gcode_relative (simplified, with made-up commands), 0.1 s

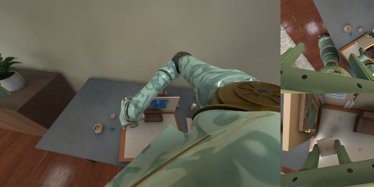R 322 -178 119, 23 -8 -97, -30 -95 0, 37. L 435 152 471, 0 0 -100, 0 -100 0, 110. Base. Head -41 49. Camera 101 -51 648, 50 -43 -75, -65 -76 0

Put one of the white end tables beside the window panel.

T1 G91 G1 X8.0 Y-14.1 Z-5.9 A-0.2 B0.3 C-3.6 S26.7
